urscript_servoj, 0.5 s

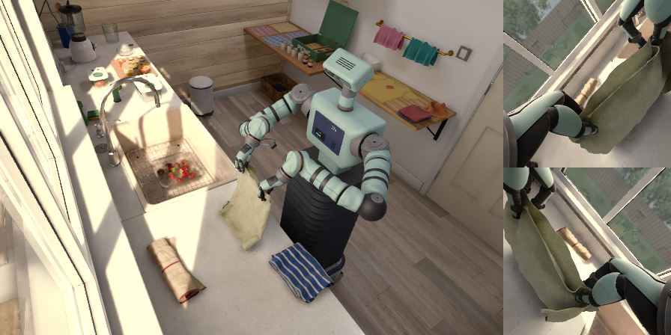R joints 58 23 -32 114 83 -139 104, 475 -44 1129, 4 4 -100, 99 16 4, 0, tips 13 32 105, 19 41 105, 7 41 106. L joints 76 61 -60 121 85 -91 95, 477 128 1130, 4 -4 -100, -98 19 -4, 0, tips 12 -33 105, 17 -42 105, 5 -40 105. Torso joints 337. Base. Camera 1006 820 2063, -41 -62 -67, -86 51 6
servoj([1.0054, 0.4023, -0.5507, 1.9862, 1.4567, -2.4234, 1.8106]) # right
rq_move(255) # right
set_thumb([0.013, 0.032, 0.105]) # right
set_index([0.019, 0.041, 0.105]) # right
set_middle([0.007, 0.041, 0.106]) # right
servoj([1.3251, 1.0727, -1.0507, 2.1053, 1.4908, -1.5909, 1.6499]) # left
rq_move(255) # left
set_thumb([0.012, -0.033, 0.105]) # left
set_index([0.017, -0.042, 0.105]) # left
set_middle([0.005, -0.040, 0.105]) # left
set_torso([0.337])
set_base([0.000, 0.000, 0.0000])

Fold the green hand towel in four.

servoj([1.0068, 0.4052, -0.5558, 1.9897, 1.4784, -2.4350, 1.8300]) # right
set_thumb([0.015, 0.057, 0.095]) # right
set_index([0.016, 0.027, 0.098]) # right
set_middle([0.004, 0.032, 0.101]) # right
servoj([1.3255, 1.0738, -1.0537, 2.1076, 1.5020, -1.5948, 1.6523]) # left
set_thumb([0.015, -0.058, 0.095]) # left
set_index([0.016, -0.027, 0.099]) # left
set_middle([0.004, -0.034, 0.102]) # left
set_base([0.000, 0.000, -0.0002])
